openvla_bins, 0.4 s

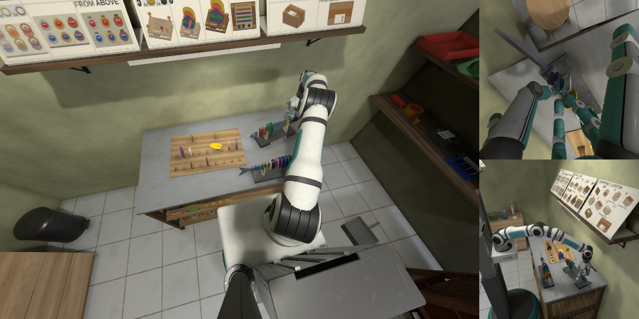R 347 -285 1039, -3 53 85, -89 37 -27, 14, tips 0 -15 146, 108 -35 133, 9 13 147, -9 12 147, -109 -36 133. Base. Head -14 59. Camera 897, 0 -51 -86

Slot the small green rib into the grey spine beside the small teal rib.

114 122 105 128 128 128 20 128 128 128 128 128 127 128 128 128 128 128 128 127 128 127 128 128 128 128 128
